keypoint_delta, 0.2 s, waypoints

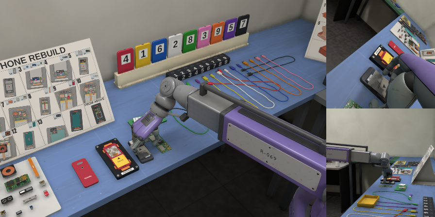R -31 834 802, -1 100 -1, -80 -2 -60, 34, tips 15 11 112, 15 84 112, 6 36 87, -9 32 78, -18 32 70. Base. Camera 851, 2 63 78, 100 -3 0

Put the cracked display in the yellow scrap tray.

R492486498493500495505500504t500504498i501495498m499499499r500499498l500500500 B500500500
